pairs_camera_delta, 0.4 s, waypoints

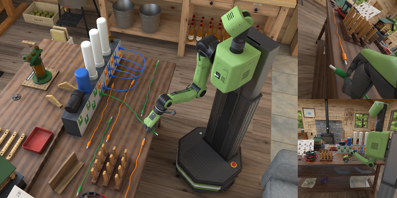R 11 194 1826, -8 65 75, -75 46 -48, 0, tips 18 36 106, 19 52 107, 7 45 63, -10 43 56. Base. Camera 2345, 0 -65 -76

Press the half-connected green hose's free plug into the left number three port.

position x=-46 y=-57 z=-42 rotation rx=-9.6 ry=+14.5 rz=+12.6 grip=+1 thumb thumb_x=+0 thumb_y=+7 thumb_z=-4 index index_x=+1 index_y=-7 index_z=-3 middle middle_x=+0 middle_y=+0 middle_z=+0 ring ring_x=+0 ring_y=+0 ring_z=+0 | base forward=+0 left=+0 turn_left=+0.0
